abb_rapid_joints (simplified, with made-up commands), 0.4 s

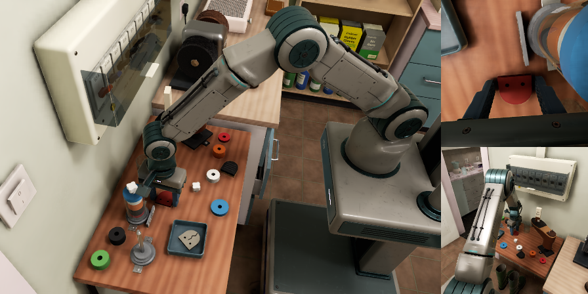R joints -19 51 0 87 0 42 117, 609 188 17, 0 0 -100, 99 -15 0, 54. Torso joints 412. Camera 445 702 790, 4 -69 -73, -99 -13 7
MoveAbsJ [-19.2,50.6,-0.4,87.2,0.1,42.2,117.5], v10, fine, tool0;
g_MoveTo 53.7;
Set_torso [411.5];

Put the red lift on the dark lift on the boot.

MoveAbsJ [-19.2,51.0,-0.4,87.2,0.1,41.9,117.5], v10, fine, tool0;
g_MoveTo 13.7;
